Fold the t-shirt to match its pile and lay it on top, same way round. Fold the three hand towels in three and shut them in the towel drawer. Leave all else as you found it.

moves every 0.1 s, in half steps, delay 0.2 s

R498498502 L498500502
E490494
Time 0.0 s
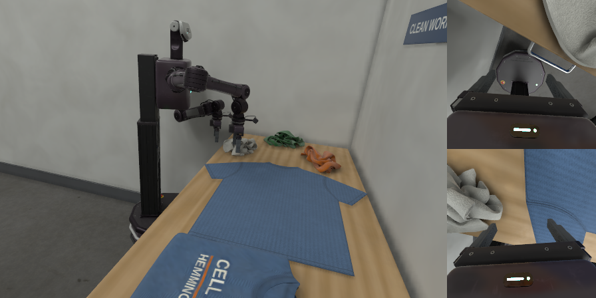C521 R526626584500600500508500400110e474535537 L499644670500600500508500400110e435621726

L498498500 E465480
L498498500 E432460
E402443
E387434
E391437
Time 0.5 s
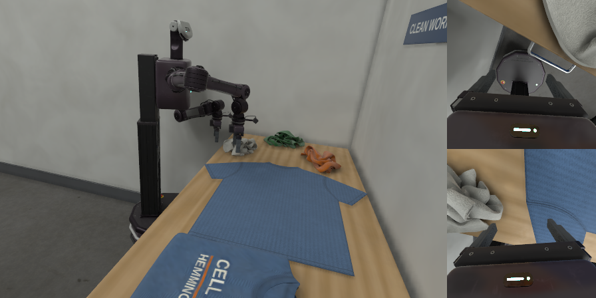C521 R526626584500600500508500400110e474535537 L499644670500600500508500400110e435621726

E413450
E448470
hold
hold
hold
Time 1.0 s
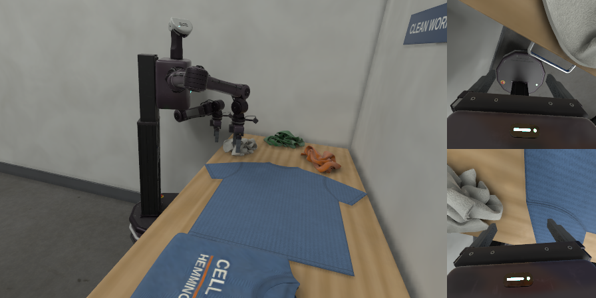C521 R526626584500600500508500400110e474535537 L499644670500600500508500400110e435621726

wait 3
E501497
E507479
E518449
E531417
E540393
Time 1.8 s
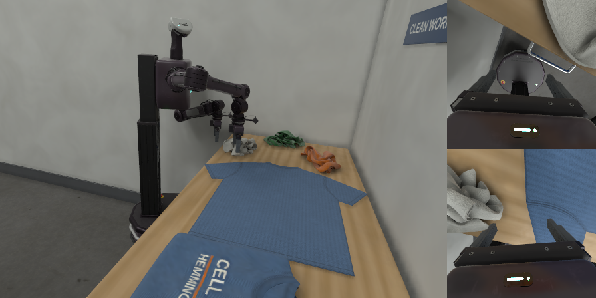C521 R526626584500600500508500400110e474535537 L499644670500600500508500400110e435621726

E543386
E539396
E529424
hold
hold
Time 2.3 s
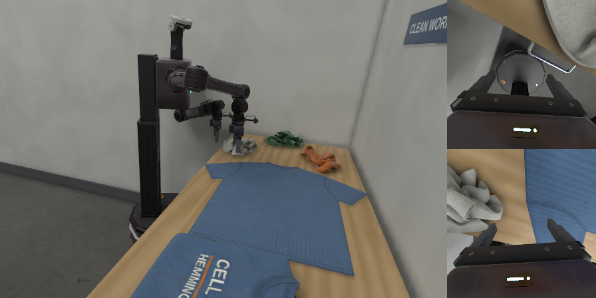C521 R526626584500600500508500400110e474535537 L499644670500600500508500400110e435621726

hold
hold
hold
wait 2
R498496501 L498496501
R498490501e501490502 L498490501e502492499
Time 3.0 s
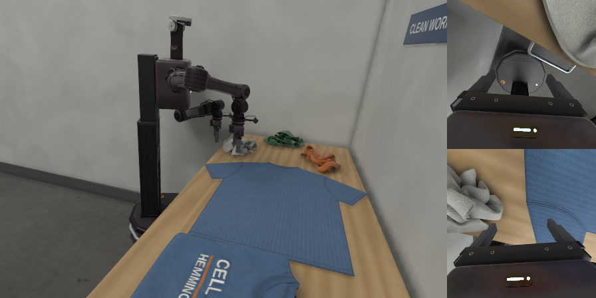C521 R526626584500600500508500400110e474535537 L499644670500600500508500400110e435621726

R498478501e501478502 L498480501e500480500
R497468502e503468500 L498470501e499468498
R497458502e503462500 L497460502e500462497
R497450502e500458500 L497450502e505460497
R498448501e500458500 L498450501e505460497
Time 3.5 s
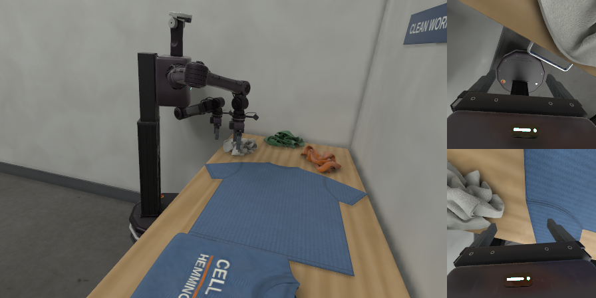C521 R526620584500600500508500400110e474531537 L499639670500600500508500400110e435617726

R498452501e500458500 L498452501e505460497
R498460501e503460500 L498460501e502460499
R497460502e503458500 L498460501e502460499
R497460502e503458500 L497460502e500460497
R498458501e503458500 L497458502e500460497
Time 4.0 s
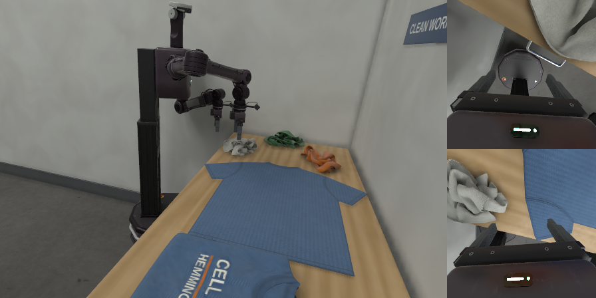C521 R526608584500600500508500400110e473520537 L499626670500600500508500400110e436606725

R498458501e503458500 L498458501e502460499
R498456501e503458500 L500458503e503460498
R497460502e503460500 L500462503e502460499
R497460502e503460500 L498460501e500460497
R498458501e503458500 L497460502e500460497
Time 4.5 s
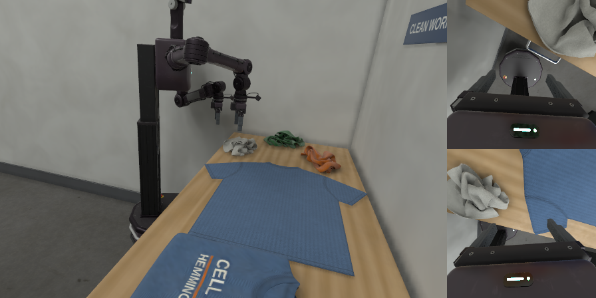C521 R526596584500600500508500400110e473508537 L499614670500600500508500400110e436595725

R498460501e503458500 L497460502e502460499
R497458502e503458500 L498460501e502460499
R497456502e503458500 L498458501e503460498
R498458501e503460500 L498458501e500460497
R498460501e503460500 L497460502e500460497
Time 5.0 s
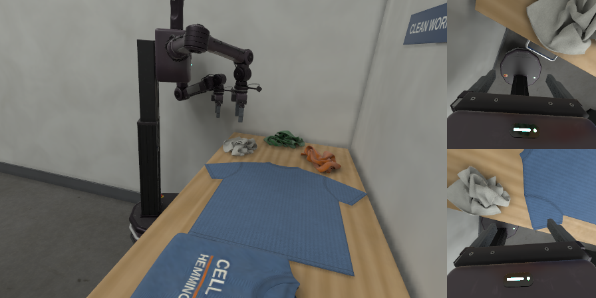C521 R526585584500600500508500400110e473497537 L499603670500600500508500400110e436583725

R497464502e504460502 L497466502e500460500
R497472502e507462503 L498474501e498462501
R497484502e504476502 L498484501e499476498
hold
hold
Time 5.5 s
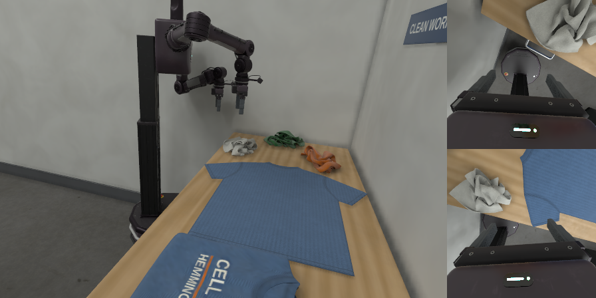C521 R526576584500600500508500400110e474486537 L499594670500600500508500400110e435572726

hold
hold
hold
B500498499
B499494498
B498489496
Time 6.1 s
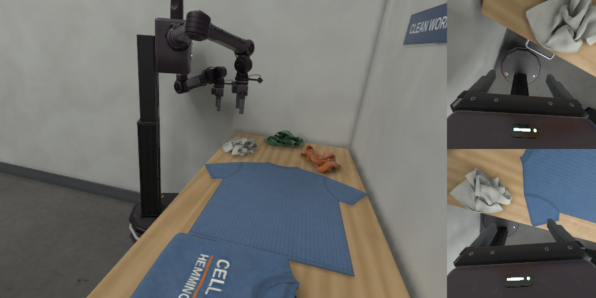C521 R526576584500600500508500400110e474485537 L499594670500600500508500400110e435571726

B497485495
B497480493
B496475491
B495470490
B494467489
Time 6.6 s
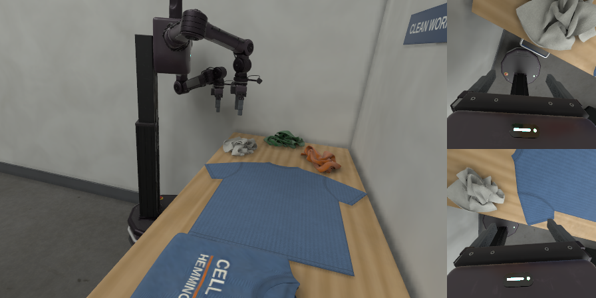C521 R523576574500600500506500400110e471485529 L498594661500600500506500400110e436571719

B494463487
B493459485
B492456484
B492453483
B491449482
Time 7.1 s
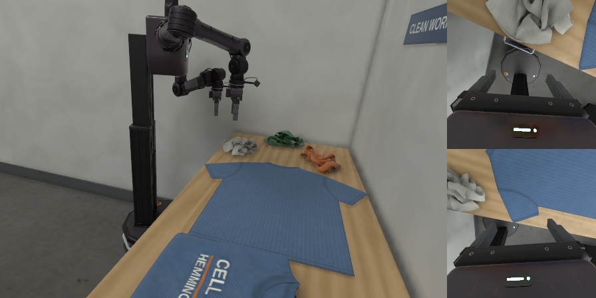C521 R517576548500600500501500400110e463485508 L496594636500600500501500400110e437571698

B491447482
B490445481
B490444480
B490442479
B490441479
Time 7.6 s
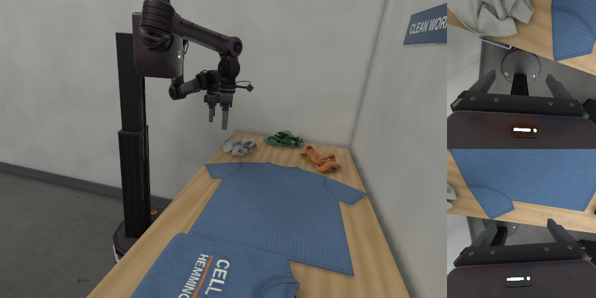C521 R505576512500600500494500400110e449485477 L491594601500600500494500400110e436571669

B489440479
B489441479
B489441479
B490441479
B490442480
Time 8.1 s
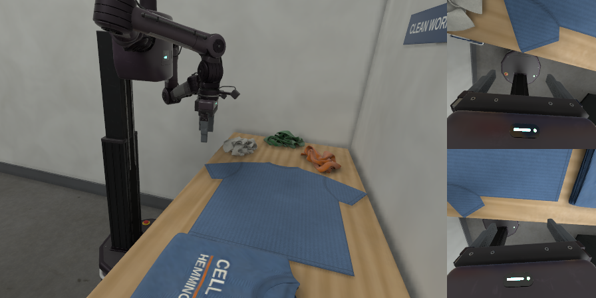C521 R489576473500600500486500401110e430485442 L482594563500600500486500401110e433571635

B490443480
B490445481
B491447481
B491449482
B491452483
